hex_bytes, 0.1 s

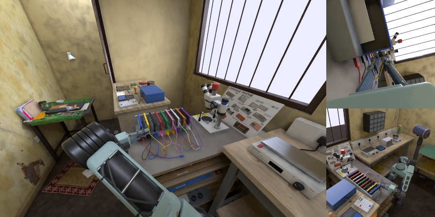R -112 477 555, 81 0 58, 0 -100 0, 11. Base. Camera 1391, 0 48 88, 100 0 0

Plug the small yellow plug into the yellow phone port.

7E38007F97FF80B802D01800800800
